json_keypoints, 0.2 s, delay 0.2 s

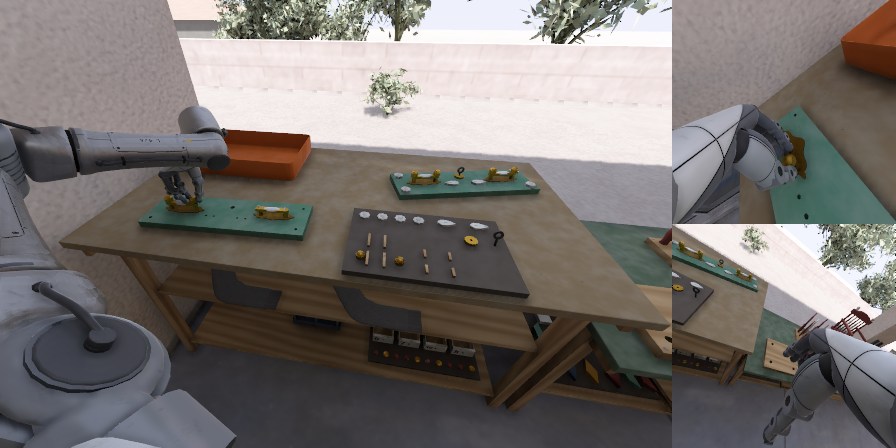R 501 -450 255, 0 0 -100, 100 0 0, 104, tips 9 -10 133, 25 112 135, 7 113 135, -11 113 131. L 483 714 67, 0 0 -100, 34 -94 0, 23, tips 15 -31 135, 26 -69 135, 7 -70 135, -11 -43 71. Base. Head 29 39. Camera 128 43 481, 68 38 -63, 49 -87 0
{"right": {"points": [501.6, -450.5, 374.6, 439.5, -450.4, 254.7, 563.2, -450.5, 254.5], "thumb": [8.8, -10.0, 133.1], "index": [24.9, 112.2, 134.9], "middle": [6.5, 112.7, 135.3], "ring": [-11.4, 113.1, 131.3]}, "left": {"points": [483.2, 713.5, 187.4, 490.2, 693.5, 67.4, 475.7, 733.7, 67.5], "thumb": [15.3, -30.9, 134.6], "index": [25.8, -69.5, 135.4], "middle": [6.6, -70.1, 135.5], "ring": [-10.8, -43.3, 70.9]}, "base": [0.0, 0.0, 0.000], "head": [0.513, 0.674]}

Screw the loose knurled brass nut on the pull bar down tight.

{"right": {"points": [501.4, -450.7, 374.6, 439.4, -450.5, 254.7, 563.1, -450.6, 254.5]}, "left": {"points": [483.5, 713.4, 187.4, 488.4, 698.9, 67.4, 477.9, 728.0, 67.5], "thumb": [16.3, -36.9, 134.6], "index": [25.8, -64.5, 135.4], "middle": [6.6, -65.1, 135.5], "ring": [-10.9, -43.8, 70.9]}, "base": [0.0, 0.1, 0.000], "head": [0.511, 0.675]}
